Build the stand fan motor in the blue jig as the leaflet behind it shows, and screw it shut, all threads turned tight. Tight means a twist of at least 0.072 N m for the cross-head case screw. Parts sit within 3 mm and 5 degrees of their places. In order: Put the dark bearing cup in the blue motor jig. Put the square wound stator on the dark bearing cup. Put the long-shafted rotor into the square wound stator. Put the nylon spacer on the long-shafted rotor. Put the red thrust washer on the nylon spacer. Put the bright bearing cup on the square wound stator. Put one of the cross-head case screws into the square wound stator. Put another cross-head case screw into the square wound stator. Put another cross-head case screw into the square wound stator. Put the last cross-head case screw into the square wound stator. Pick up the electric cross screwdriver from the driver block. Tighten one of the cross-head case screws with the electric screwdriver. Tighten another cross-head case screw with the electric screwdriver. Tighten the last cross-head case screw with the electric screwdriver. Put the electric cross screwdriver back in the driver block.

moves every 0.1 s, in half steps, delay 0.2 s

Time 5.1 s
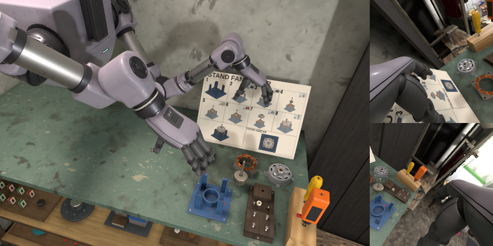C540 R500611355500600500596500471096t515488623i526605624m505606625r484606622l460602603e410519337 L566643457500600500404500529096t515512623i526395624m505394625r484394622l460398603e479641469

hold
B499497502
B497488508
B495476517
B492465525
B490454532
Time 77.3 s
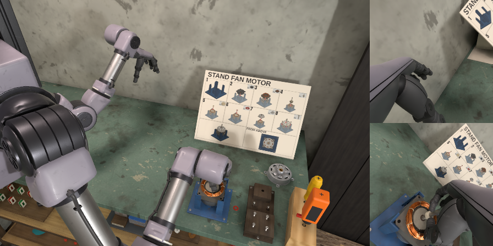C540 R528677385515599497516500599003t516533608i522558609m505544564r488542557l472540552e473652301 L462643501500600500433500426096t515512623i526395624m505394625r484394622l460398603e414641427

Rt500503499l500499502
hold
hold
Rt500501499i500499499
R500498500t501500500i500499500l500501499
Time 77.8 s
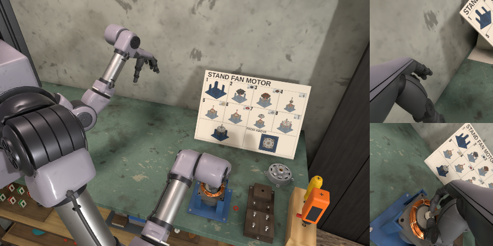C540 R528679385515599497516500599004t515532608i522557610m505544566r488541559l473539554e471654302 L462643501500600500433500426096t515512623i526395624m505394625r484394622l460398603e414641427

Rt500499500i500501500
Rt500499500
Rt500499500i500501500
Rt500498500i500502500
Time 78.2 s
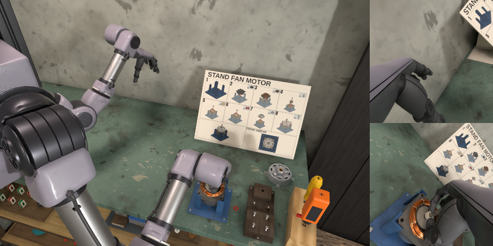C540 R528679385515599497516500599005t515531608i522558610m505544566r488541559l472540553e471654302 L462643501500600500433500426096t515512623i526395624m505394625r484394622l460398603e414641427

Rt500495500i501506500
R500500500i501507500m500500502r500499503l500499503
R500496500t500498500m500500503r500499505l500499504
R500488500i500502500m500498507r500499505l500499504
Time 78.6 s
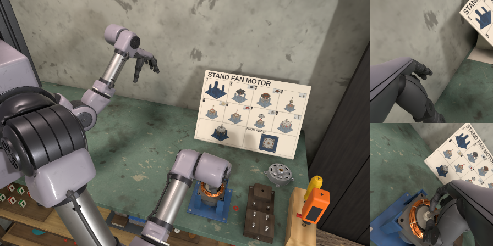C540 R528679385515599497516500599010t515528608i522562610m505544566r488541559l472540553e471653302 L462643501500600500433500426096t515512623i526395624m505394625r484394622l460398603e414641427

R500476500m500498507r500500504l500499504
R500460500m500499507
R506450499t500498501i500502500m500501503
R519446494500502500500m500501500
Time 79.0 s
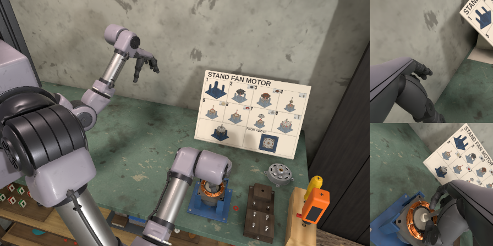C540 R528674385515599497516500599012t515527608i523566610m505542575r489540565l473538559e474652301 L462643501500600500433500426096t515512623i526395624m505394625r484394622l460398603e414641427

R536466486501504503500t500498500
R558506479502510504500
R572544476502516504500m500500499
R569566477503520507500
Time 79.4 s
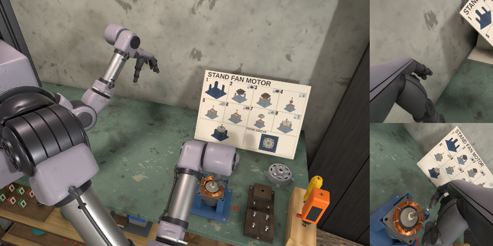C540 R534667383514599497518500598015t515525609i523568610m505543575r489540566l473538559e483646296 L462643501500600500433500426096t515512623i526395624m505394625r484394622l460398603e414641427

R558574479503522507500
R542582485501522506500
R523580491502518504500
R509572497502512501500
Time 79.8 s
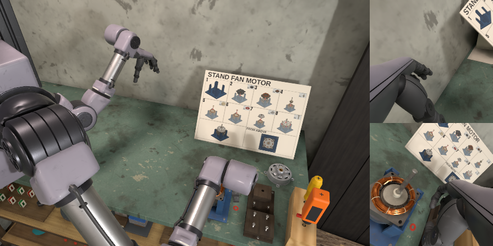C540 R547681378509600497533500595016t515525608i523568610m505543574r489540566l473538559e486643294 L462643501500600500433500426096t515512623i526395624m505394625r484394622l460398603e414641427

R502556497500508500500
R497540501
R499524502500502500500
R500510500
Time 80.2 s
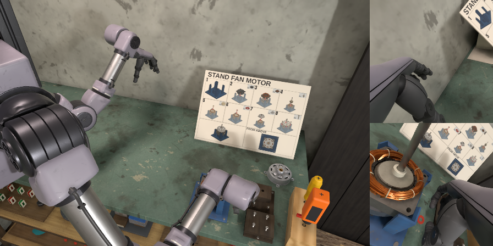C540 R549695378506600497540500591016t515525608i523568610m505543574r489540566l473538559e480649300 L462643501500600500433500426096t515512623i526395624m505394625r484394622l460398603e414641427

hold
hold
R500506500
R500512500
R501518498
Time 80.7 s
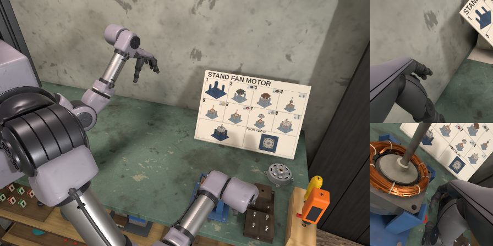C540 R549697378506600497541500591016t515525608i523568610m505543574r489540566l473538559e479650301 L462643501500600500433500426096t515512623i526395624m505394625r484394622l460398603e414641427

R501522498t500502500i500498500
R500520500t500505500i499495500
R500514500
R500506500i499495499
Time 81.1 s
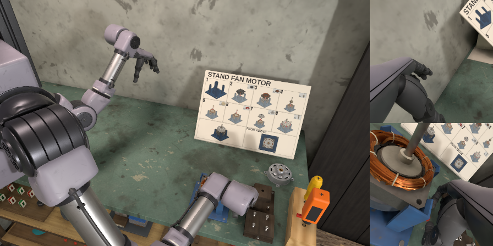C540 R549700378506600497541500591015t515525608i523567610m505543574r489540566l473538559e478651302 L462643501500600500433500426096t515512623i526395624m505394625r484394622l460398603e414641427

Ri499495500
Rt500501500i499495500
Rt500502500i499496500
Rt500503500i499495500
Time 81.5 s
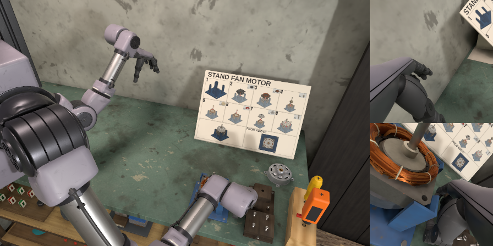C540 R549702378506600497541500591007t515530608i522560609m505543574r489540566l473538559e477652303 L462643501500600500433500426096t515512623i526395624m505394625r484394622l460398603e414641427

Rt501500500i500499500
Rt501502499i500497499m500500498r500500499l500500499
Rt501504498i500497498m500500497r500500497l500500497
Rt501505498i500495498m500500497
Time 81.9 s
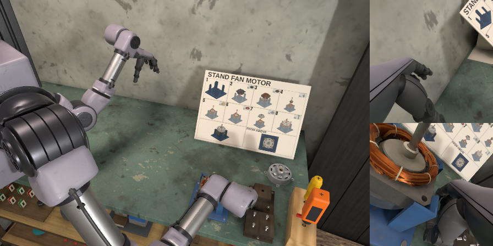C540 R549702378506600497541500591005t515530609i522558610m505543574r489540566l473538559e477651303 L462643501500600500433500426096t515512623i526395624m505394625r484394622l460398603e414641427

Rm500500497r500500497
Rm500500497r500500497l500500498
hold
Rm500500497r500500497l500500498
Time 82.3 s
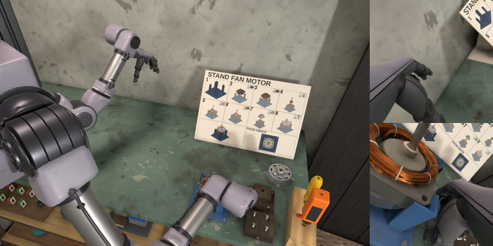C540 R549702378506600497541500591005t515530608i522558610m505543571r489540563l473538557e477651303 L462643501500600500433500426096t515512623i526395624m505394625r484394622l460398603e414641427

hold
R500500500m500500497r500501498l500501498
R500492500
R500478500
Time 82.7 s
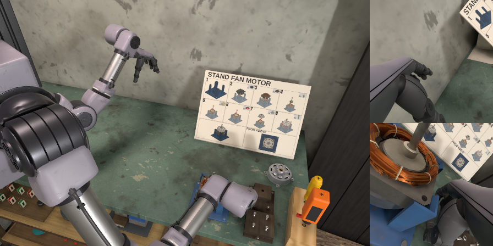C540 R549702378506600497541500591005t515530608i522558610m505544567r489540559l473538554e477651303 L462643501500600500433500426096t515512623i526395624m505394625r484394622l460398603e414641427

R500458500m500501499r500501499l500501499
R500444500500498500500
R500438500500494500500
R500434500500492500500
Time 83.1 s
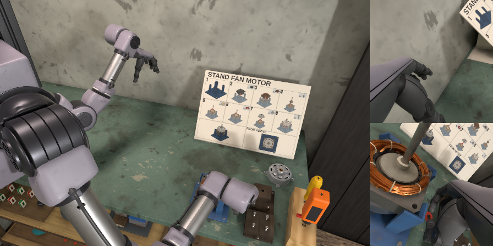C540 R549694378507600497540500591006t515530608i522558610m505544565r488542558l472539553e480649300 L462643501500600500433500426096t515512623i526395624m505394625r484394622l460398603e414641427

R500432500500492500500
R500432500502490501500
R501432498502488501500
R500434500499488502500
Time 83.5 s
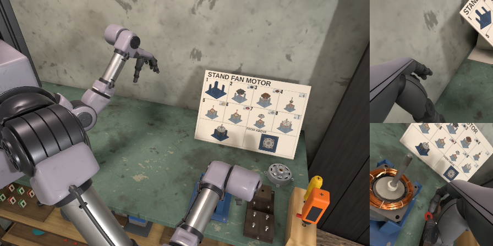C540 R549680378507600498534500594006t515530608i522558610m505544565r488542558l472540552e488641293 L462643501500600500433500426096t515512623i526395624m505394625r484394622l460398603e414641427

R489430505499488502500
R473424511500486500500
R447446517500486500500
R424470526502486501500
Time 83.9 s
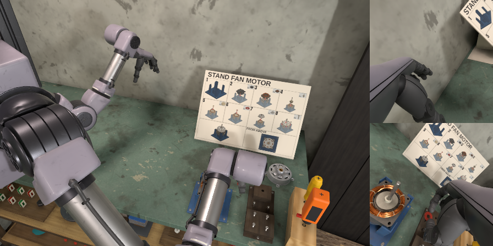C540 R547666378507600498527500596006t515530608i522558610m505544565r488542558l472540552e495633289 L462643501500600500433500426096t515512623i526395624m505394625r484394622l460398603e414641427

R420488528501488503500
R437496522499492502500
R457502517
R474506509500496500500
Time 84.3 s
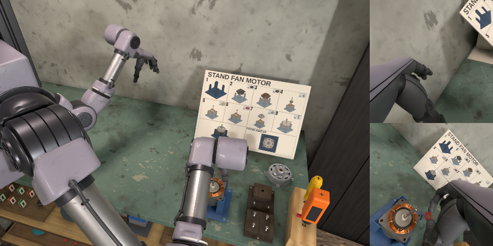C540 R531660384507600499517500599006t515530608i522557610m505544565r488542558l472540552e491637291 L462643501500600500433500426096t515512623i526395624m505394625r484394622l460398603e414641427

R488506504
hold
hold
hold
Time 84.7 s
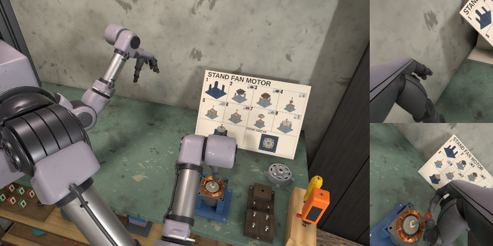C540 R528661385507600499515500599006t515530608i522557610m505544565r488542558l472540552e488641294 L462643501500600500433500426096t515512623i526395624m505394625r484394622l460398603e414641427

R503506502502500504500
R505514503501500506500
R504518501501500506500
R500520500
R500530500
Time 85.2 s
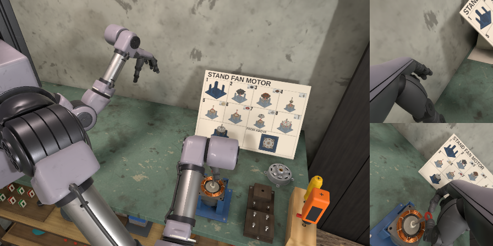C540 R528662385505600499515500599006t515530608i522557610m505544565r488542558l472540552e488641294 L462643501500600500433500426096t515512623i526395624m505394625r484394622l460398603e414641427

R499542502i500495497
R499550502
R500550500
R500544500t501505499
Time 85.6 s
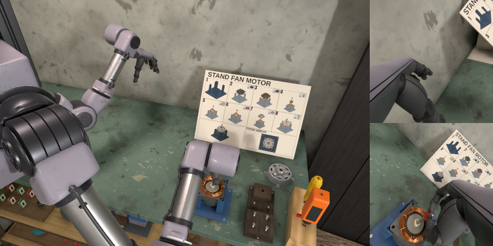C540 R528669386503600500515500599005t515531608i522557610m505544565r488542558l472540552e484645295 L462643501500600500433500426096t515512623i526395624m505394625r484394622l460398603e414641427

R500532500
R500516500
hold
hold
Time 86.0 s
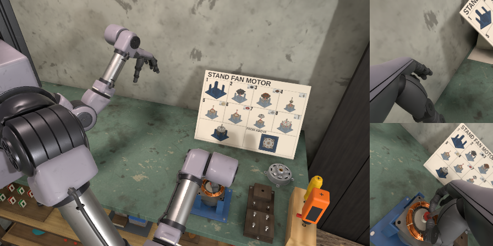C540 R528678386504600500515500599005t515530609i522557609m505544565r488542558l472540552e478649298 L462643501500600500433500426096t515512623i526395624m505394625r484394622l460398603e414641427

hold
hold
Rt501504499i500497499
R500498500t500501500i500499500
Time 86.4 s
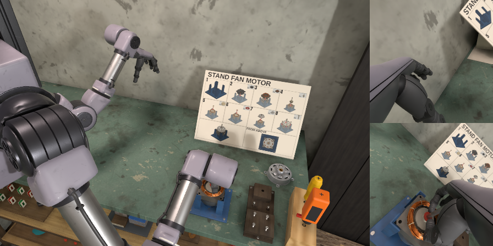C540 R528679386504600500515500599005t515530609i522557609m505544565r488542558l472540552e478649298 L462643501500600500433500426096t515512623i526395624m505394625r484394622l460398603e414641427

Rt500499500i500501500
hold
Rt500498500i500502500
Rt500497499i500506500m500499504r500499503l500499503
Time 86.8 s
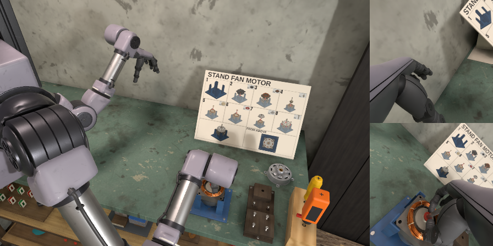C540 R528678386504600500515499599005t515530609i522557610m505544565r488542558l472540552e478649298 L462643501500600500433500426096t515512623i526395624m505394625r484394622l460398603e414641427

Rt500495499i501508500m500500506r500499505l500499504
Rt500497499m500500506r500498506l500498505
R500496500t500499500m500500505r500499505l500499504
R500486500m500499504
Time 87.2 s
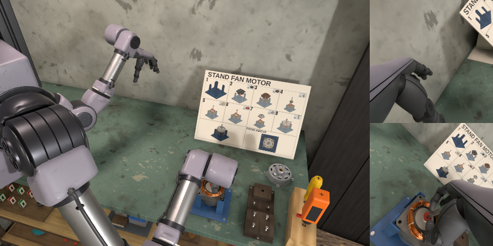C540 R528678386504600500515499599011t515527609i522562609m505544568r488541560l473539555e478649298 L462643501500600500433500426096t515512623i526395624m505394625r484394622l460398603e414641427

R500474500r500500502l500500502
R500458500t500501500
R500444500r500500501
R500434500
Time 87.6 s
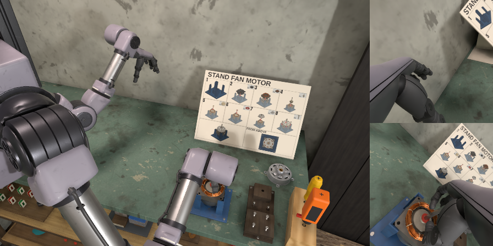C540 R528675386504600500515499599013t515526609i523566609m505543574r489540565l473538559e480648297 L462643501500600500433500426096t515512623i526395624m505394625r484394622l460398603e414641427

R507440505
R521462512500500500500
R528488516
R517510511
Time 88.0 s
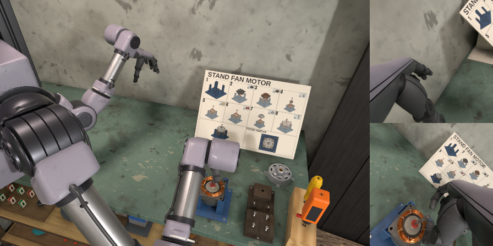C540 R529663386504600500515500599012t515527608i523566609m505543574r489540566l473538559e488642294 L462643501500600500433500426096t515512623i526395624m505394625r484394622l460398603e414641427

R506518502
hold
R500504500
hold
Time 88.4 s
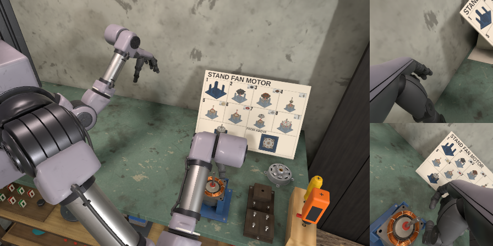C540 R532663388504600500515500599012t515527608i523566609m505543574r489540566l473538559e489643299 L462643501500600500433500426096t515512623i526395624m505394625r484394622l460398603e414641427

hold
Ri500501501
Rt500495506i500507508m500501508
Rt500483514i502521516m500510530
Rt500469515i503533514m500537547
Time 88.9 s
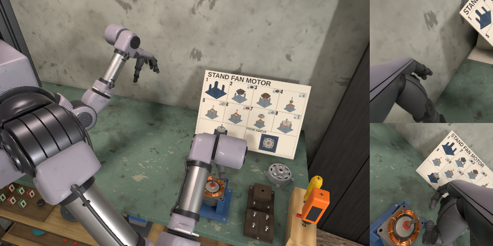C540 R532663388504600500515499599012t515527608i523566610m505543574r489540566l473538559e489644299 L462643501500600500433500426096t515512623i526395624m505394625r484394622l460398603e414641427

Rt500471509i503530506m500560541
Rt500477501i502516500m500546522
Ri501507498m500528503
Ri500503499m500511499
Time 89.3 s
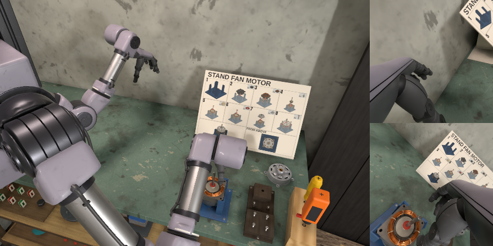C540 R532663388504600500515499599073t515499625i525599626m505575622r489540566l473538559e489644299 L462643501500600500433500426096t515512623i526395624m505394625r484394622l460398603e414641427

hold
Rm500504500
hold
R506502502500502500500
